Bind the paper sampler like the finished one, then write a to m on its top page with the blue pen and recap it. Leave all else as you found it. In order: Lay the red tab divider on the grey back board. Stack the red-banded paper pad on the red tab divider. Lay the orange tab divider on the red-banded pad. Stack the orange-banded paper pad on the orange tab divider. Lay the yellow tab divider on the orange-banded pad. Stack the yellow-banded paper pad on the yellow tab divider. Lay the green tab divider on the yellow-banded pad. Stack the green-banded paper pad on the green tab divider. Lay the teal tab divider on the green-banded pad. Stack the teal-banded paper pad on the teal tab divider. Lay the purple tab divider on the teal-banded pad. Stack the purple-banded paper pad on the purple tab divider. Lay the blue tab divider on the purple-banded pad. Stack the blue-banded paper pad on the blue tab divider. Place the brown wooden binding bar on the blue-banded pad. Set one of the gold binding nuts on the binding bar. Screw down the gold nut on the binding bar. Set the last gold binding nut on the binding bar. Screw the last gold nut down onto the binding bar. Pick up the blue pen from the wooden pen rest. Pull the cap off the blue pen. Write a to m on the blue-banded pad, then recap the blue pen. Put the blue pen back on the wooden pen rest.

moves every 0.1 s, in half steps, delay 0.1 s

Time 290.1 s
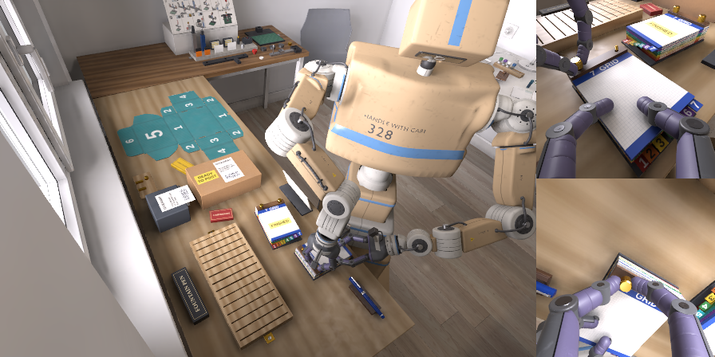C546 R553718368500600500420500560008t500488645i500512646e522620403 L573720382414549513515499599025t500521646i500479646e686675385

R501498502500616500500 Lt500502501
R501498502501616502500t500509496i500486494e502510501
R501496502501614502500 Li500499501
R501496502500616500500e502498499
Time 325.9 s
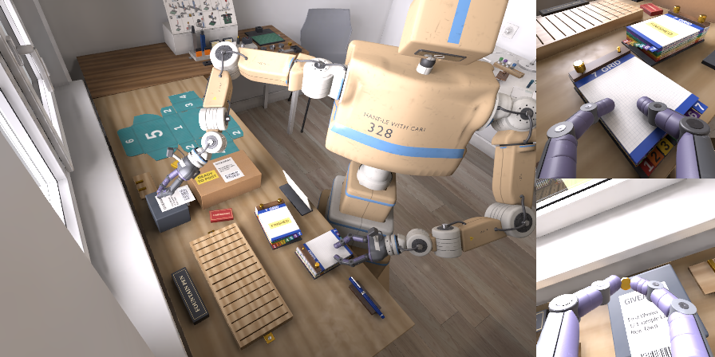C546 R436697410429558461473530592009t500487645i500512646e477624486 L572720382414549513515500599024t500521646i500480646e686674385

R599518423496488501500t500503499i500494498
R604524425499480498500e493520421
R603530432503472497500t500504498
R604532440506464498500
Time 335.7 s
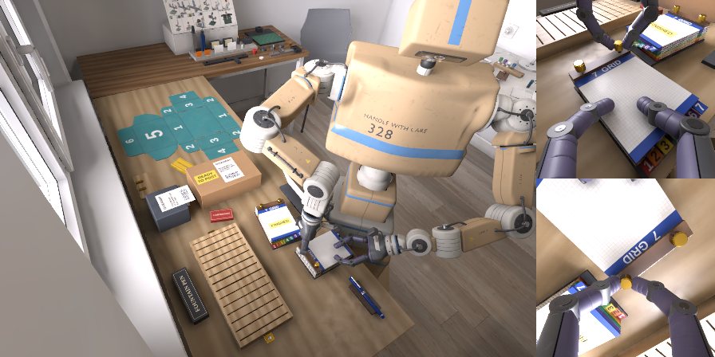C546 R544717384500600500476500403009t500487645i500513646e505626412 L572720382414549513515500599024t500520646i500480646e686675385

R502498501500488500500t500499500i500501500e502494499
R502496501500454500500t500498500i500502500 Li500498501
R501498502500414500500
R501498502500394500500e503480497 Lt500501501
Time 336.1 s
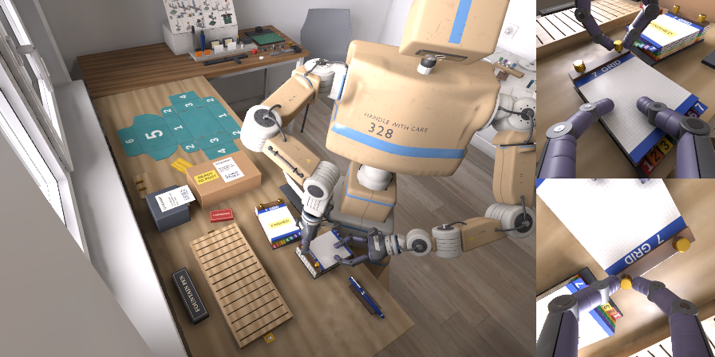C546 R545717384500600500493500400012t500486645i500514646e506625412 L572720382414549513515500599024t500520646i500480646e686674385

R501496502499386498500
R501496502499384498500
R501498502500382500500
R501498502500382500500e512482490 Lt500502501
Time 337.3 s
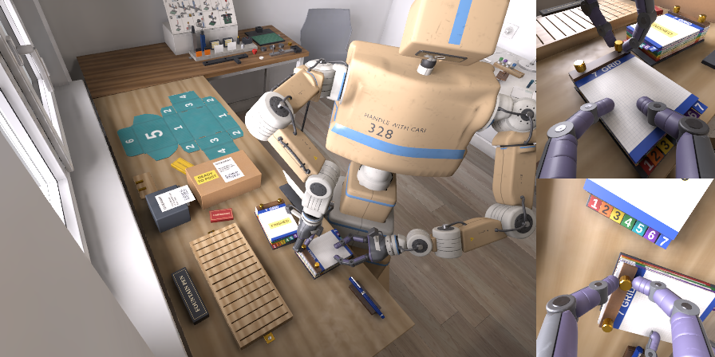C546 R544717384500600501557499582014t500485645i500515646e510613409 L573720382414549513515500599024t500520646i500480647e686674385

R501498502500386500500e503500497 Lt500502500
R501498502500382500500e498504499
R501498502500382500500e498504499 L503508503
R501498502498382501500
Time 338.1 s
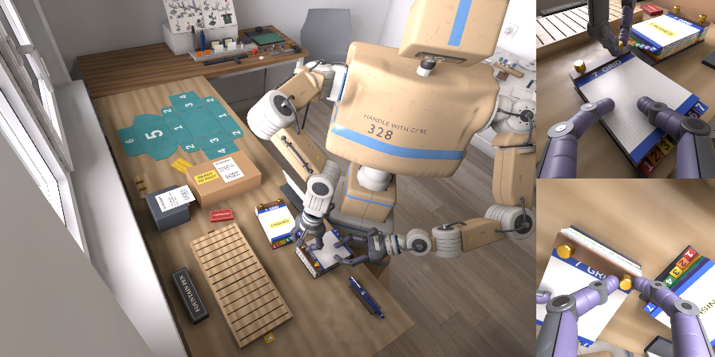C546 R545717384499600500405499531014t500485645i500515646e512611408 L572720382414549513515500599024t500521646i500480647e686674385

R501500502500384500500
R501498502500382500500
R501496502500390500500t500502501i500497501
R501496502500430500500t500502499i500495498 L504510501
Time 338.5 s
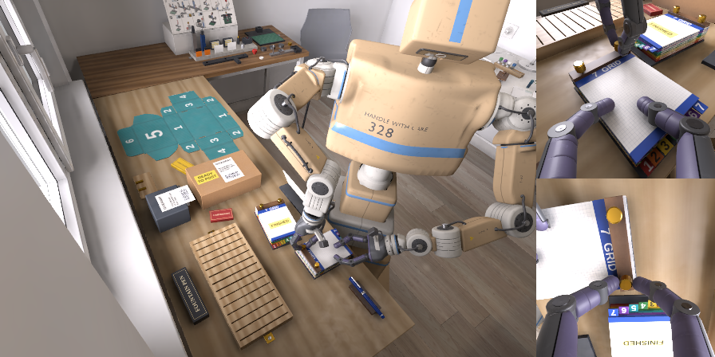C546 R545717384499600499410499456014t500485645i500515646e512611408 L572720382414549513515500599024t500521646i500480647e686674385

Rt500508497i500487495
R501498502500500500500t500511495i500483492 Lt500501500
R501498502500510500500
R501498502500544500500t500511496i500483493
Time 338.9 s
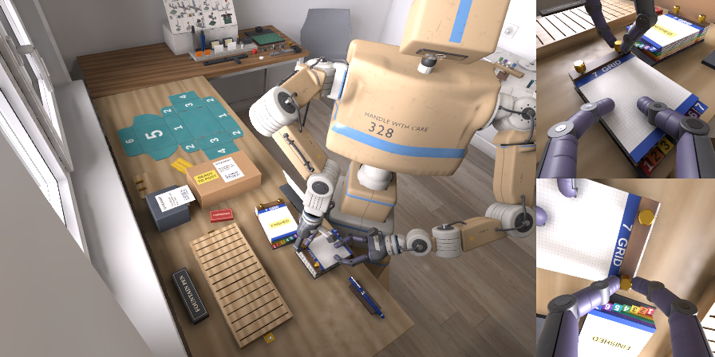C546 R545717384499600499428499431009t500487645i500512646e513610408 L572720382414549513515500599024t500521646i500480647e686674385

R501498502500582500500
R501498502500606500500
R501498502500612500500 Li500497500
R501498502500616500500 Lt500500501
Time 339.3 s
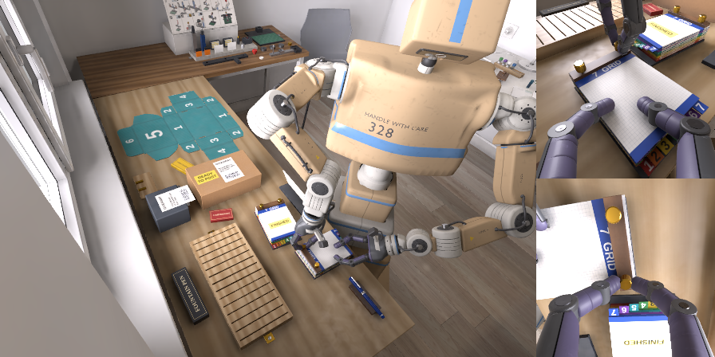C546 R545717384499600500403499477008t500487645i500512646e511613409 L572720382414549513515500599024t500521646i500480647e686674385

R501498502500616500500t500510496i500485494e492518502
R501498502500616500500t500509496i500486494
R501498502500614500500i500487494
R501498502501614502500 Li500499501
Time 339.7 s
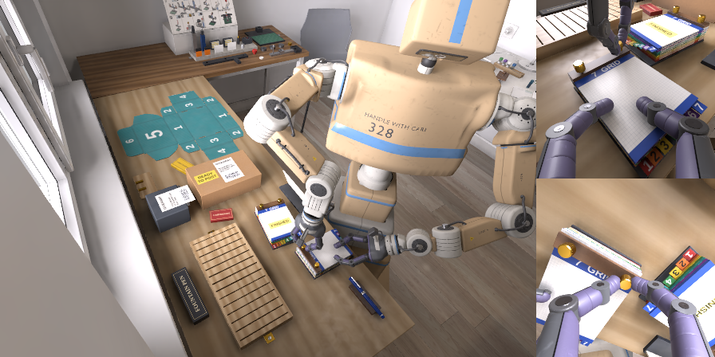C546 R545717384500600501426499568009t500487645i500512646e508618410 L572720382414549513515499599024t500520646i500479646e686674385

R501498502501616502500i500487495e498516501
R501498502498614501500
R501498502500616500500 Lt500501500
R499498502500616500500
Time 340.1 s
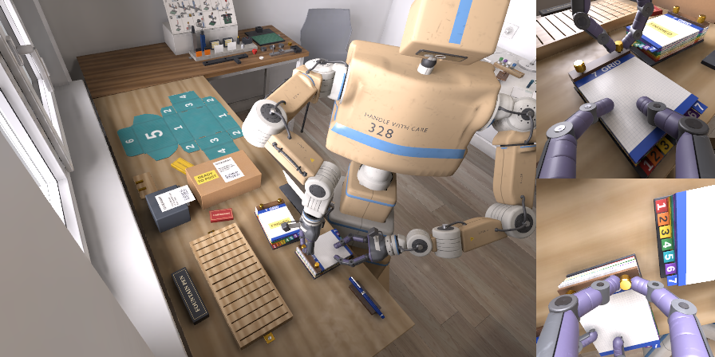C546 R545717384500600501493499600009t500487645i500512646e507621411 L572720382414549513515499599024t500520646i500479647e686674385

R501498502500618500500 Li500499501
R501498502500614500500e500506500
R501498502500614500500e503494497
R501498502500616500500
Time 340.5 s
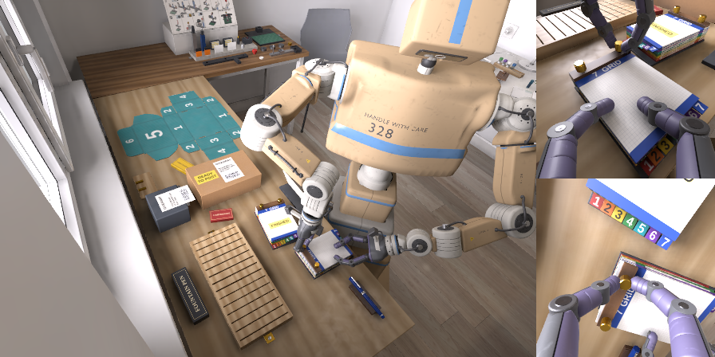C546 R545717384501600500571499570009t500487645i500512646e506624412 L572720382414549513515500599024t500521646i500480647e686674385

R501498502500616500500t500508497i500488495e500506500
R499498502500616500500e500500500
R501498502500614500500 Li500499500
R501498502500616500500e503498497
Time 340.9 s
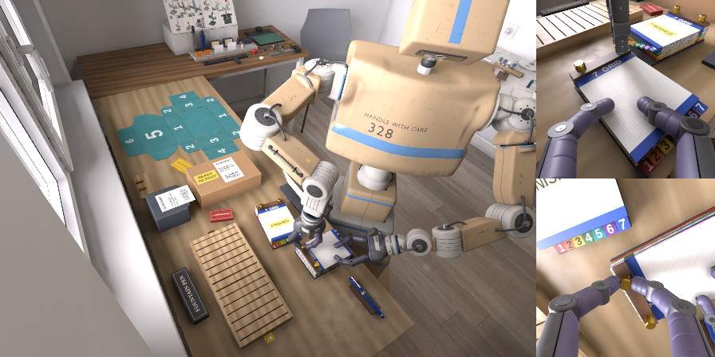C546 R545717384501600500600499491009t500487645i500512646e506624412 L572720382414549513515500599024t500521646i500480647e686674385

R501498502500616500500
R501498502500614500500e500500500
R501498502500614500500e503496497
R501498502500614500500t500507497
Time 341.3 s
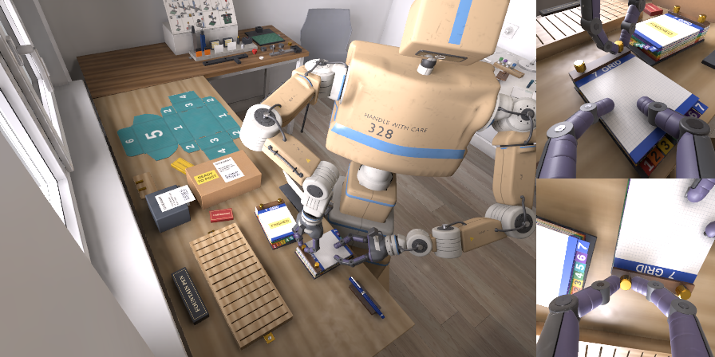C546 R545717384500600499557499418009t500487645i500512646e505624412 L572720382414549513515500599024t500521646i500480646e686674385

R501498502500610500500i500489495
R501498502500574500500e502506499
R501498502500526500500
R501498502500504500500t500508497i500488495
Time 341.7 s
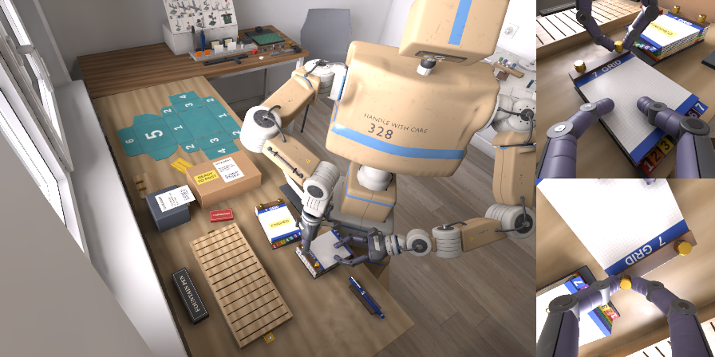C546 R545717384500600499486499401009t500487645i500512646e506625412 L572720382414549513515500599024t500521646i500480646e686674385

Rt500509496i500487494
Rt500507497i500489496
R501498502500496500500t500503499i500496499
R501498502500488500500t500499500i500501500
R501498502500454500500t500498500i500502500
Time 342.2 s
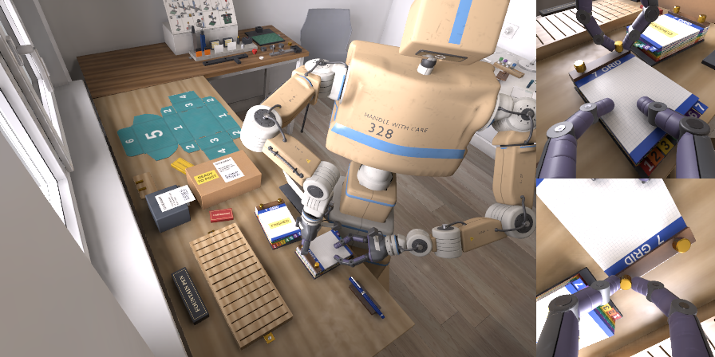C546 R545717384500600500486500401009t500487645i500513646e506625412 L572720382414549513515500599024t500521646i500480646e686674385

R501498502500416500500t500498500 Lt500500501
R501496502500394500500
R501496502500388500500e507482494 Li500500501
R502498501499386498500
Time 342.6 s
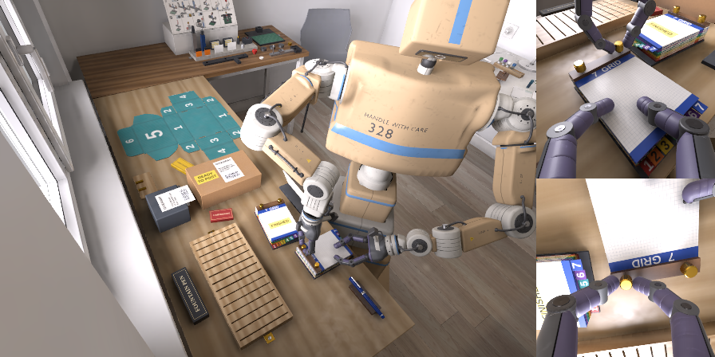C546 R545717384500600500539500408014t500485645i500515646e506624412 L572720382414549513515499599024t500520646i500480647e686674385

R502498501499386498500
R501498502500384500500e510480493 Lt500500499
R501498502500386500500t500499500i500501500
R501496502500386500500
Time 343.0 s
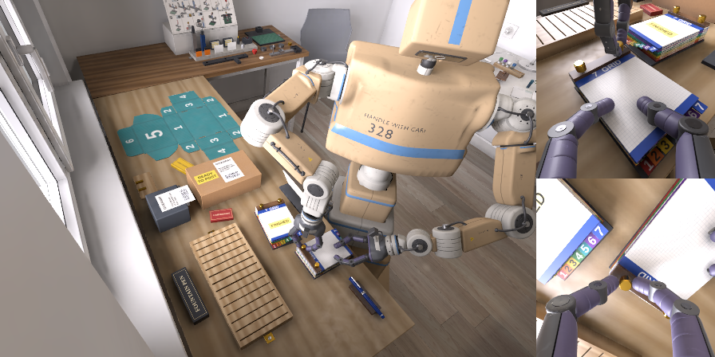C546 R545717384501600500595499470014t500484645i500515646e507619411 L572720382414549513515500599024t500521646i500480647e686674385

R501496502500386500500
R501498502500384500500i500501500e512480490 Lt500499500
R500498500500384500500 Li500499500
R500498500500386500500t500499501
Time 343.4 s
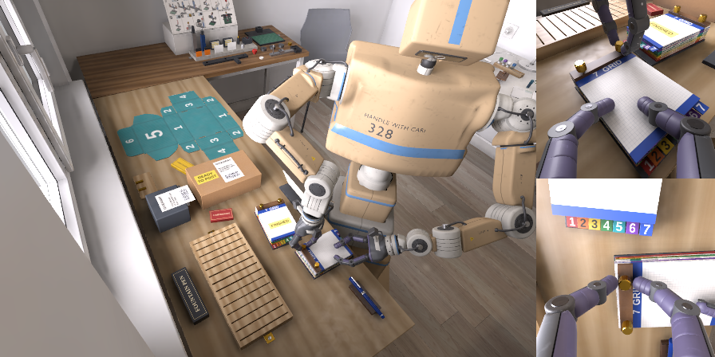C546 R545717384501600501585499553016t500483645i500516646e509615410 L572720382414549513515500599024t500521646i500480647e686674385

R501498502500386500500
R501496502499386498500e506496498
R501496502499384498500
R501498502500384500500e501500498
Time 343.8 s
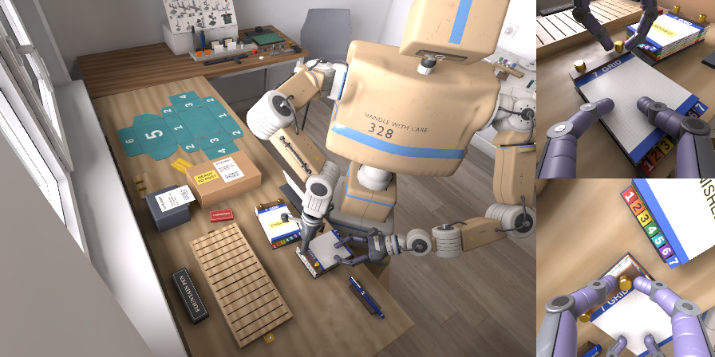C546 R545717384500600501515499599017t500482646i500516646e511613409 L572720382414549513515500599024t500521646i500480647e686674385

R501498502498386501500
R501498502500386500500e498504499 Lt500499501
R501498502500386500500
R501498502500386500500e498502499
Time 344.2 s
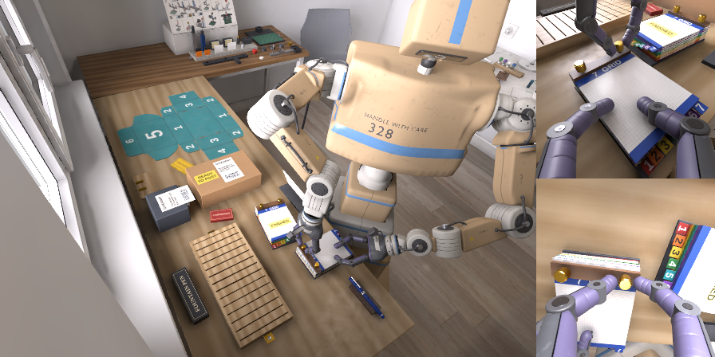C546 R545717384499600501426499568017t500482646i500516646e512612408 L572720382414549513515500599024t500520646i500479647e686674385

R501498502500384500500
R501498502500386500500e500504500 Li500501500
R502496501499382498500
R500496500499388498500
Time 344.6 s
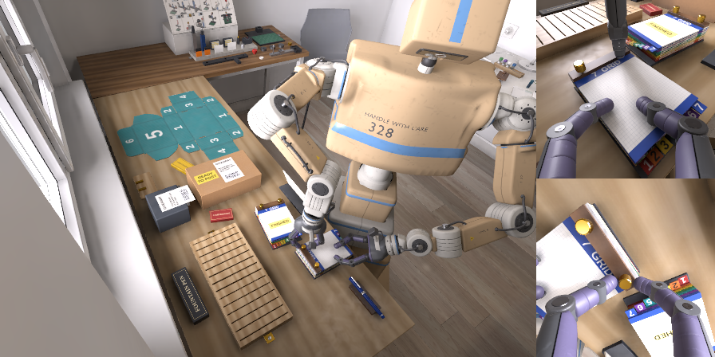C546 R545717384499600500400499497017t500482646i500516646e512612408 L573720382414549513515500599024t500520646i500479647e686674385

R500498500500392500500t500504500i500496501 Lt500501500
R501498502500428500500t500504499i500496499 Li500501500
Rt500504500i500497500
R501498502500500500500t500504498i500495498 L503508503i500501500
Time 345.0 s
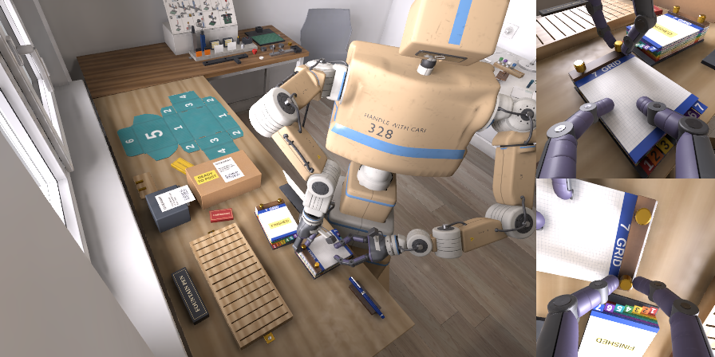C546 R545717384500600500428499431012t500485646i500514647e513610408 L572720382414549513515500599024t500520646i500480647e686674385

R501498502500510500500t500507497i500490496 Li500501500
R501498502500544500500t500509496i500486494
R501496502500584500500 L503510503
R501496502500606500500t500509497i500486495
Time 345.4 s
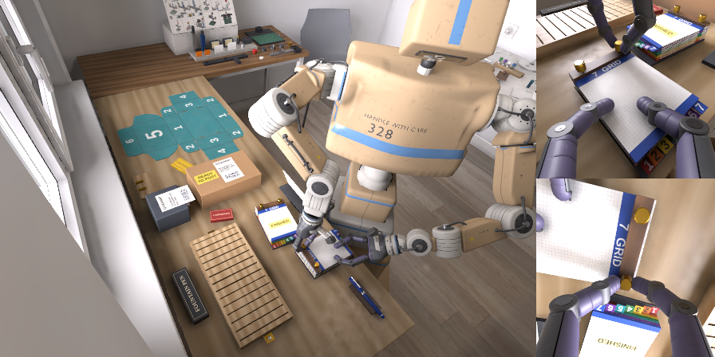C546 R545717384500600500419500441009t500487645i500513646e512611408 L572720382414549513515500599024t500521646i500480647e686674385

R501498502498612501500
R501498502501616502500
R501496502501616502500t500508497i500488495
R501498502500616500500t500507497i500490496e494516502
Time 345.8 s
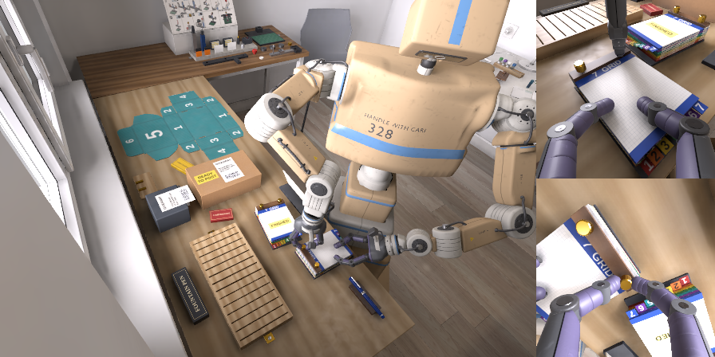C546 R545717384499600500402499520009t500487646i500512646e510615409 L572720382414549513515500599024t500521646i500480647e686674385

R501498502500616500500t500505498i500492497
R501496502500616500500i500493497
R501498502500616500500t500504498i500494497
R501498502500616500500i500495498
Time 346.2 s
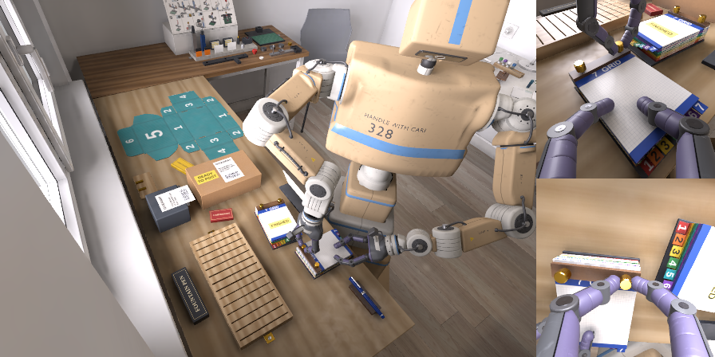C546 R545717384500600501452499588009t500487646i500513646e508619410 L572720382414549513515500599024t500521646i500480647e686674385

R501498502501616502500
R501498502501616502500t500506498i500492497e500512500
R501498502500614500500t500508497i500490496
R501496502500612500500i500489496e497504503
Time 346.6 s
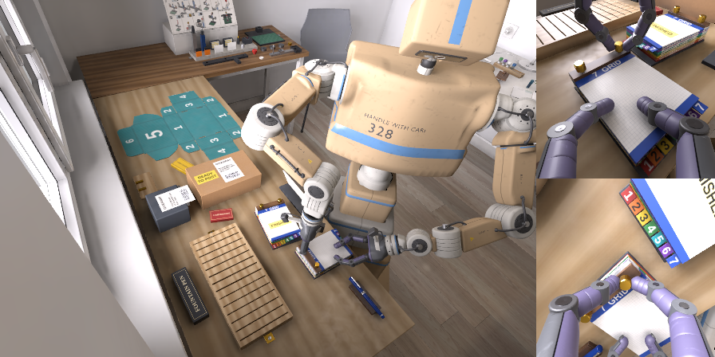C546 R545717384500600501537499593010t500486646i500513646e507623411 L572720382414549513515500599024t500521646i500480647e686674385

R501496502500616500500e500500500
R501498502500616500500 L505510503
R501498502500616500500i500490496e500502500
R501496502500616500500
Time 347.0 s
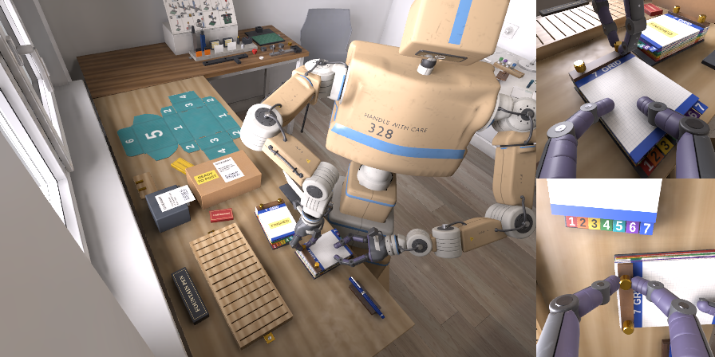C546 R545717384501600500594499533009t500487646i500512646e506625412 L572720382414549513515500599024t500521646i500480647e686674385

R501496502501618502500t500506498i500491497e502502499 Lt500500499
R501498502500616500500i500492497e503494497 Li500502500
R501498502500614500500
R501496502500614500500i500492497e503500497 Lt500499500i500501500
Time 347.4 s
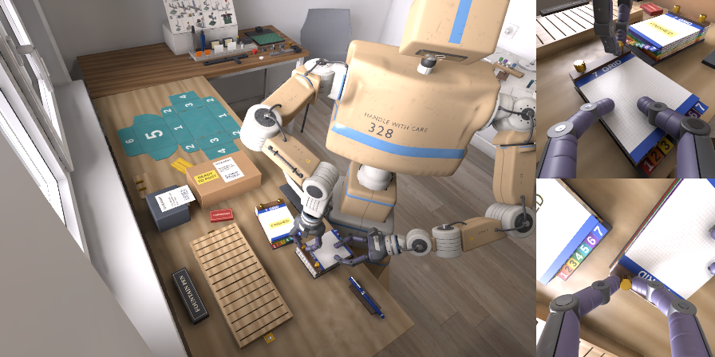C546 R545717384501600500586499449009t500487646i500513646e506624412 L572720382414549513515500599024t500521646i500480646e686674385

R501496502500616500500t500505498i500493497e500496500
R501498502500616500500
R501498502500608500500t500504498i500494497
R501496502500574500500
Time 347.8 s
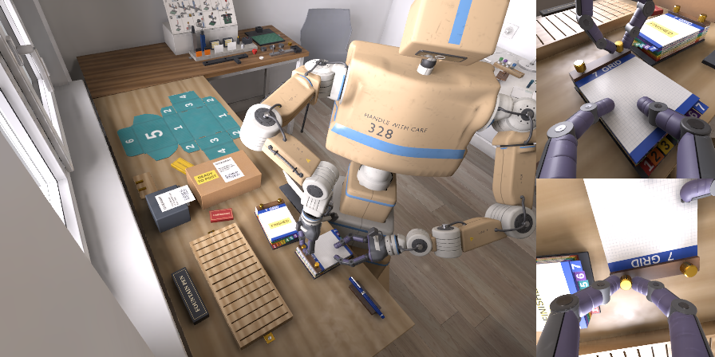C546 R545717384500600499517499402010t500487646i500513646e505625412 L572720382414549513515500599024t500521646i500480647e686674385

Rt500505498i500492497 Lt500499501
Rt500507498i500489496
Rt500509497i500487495
Rt500507497i500489496
R501498502500496500500t500502499i500496499
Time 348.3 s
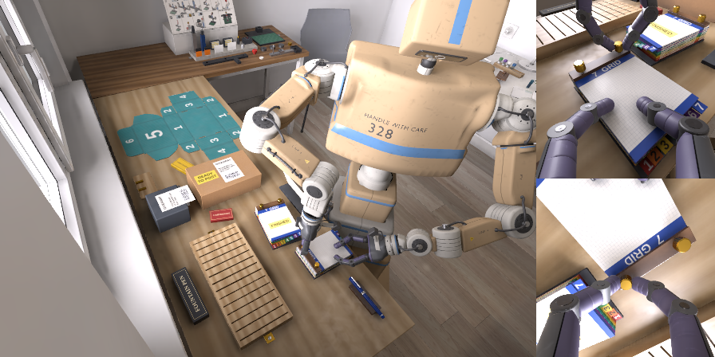C546 R545717384500600499485500401009t500487646i500513646e505627412 L573720382414549513515500599024t500520646i500480647e686674385

R501498502500488500500t500499500i500501500
R501496502498456501500t500497500i500503500e507488494
R501496502498418501500
R501498502500394500500
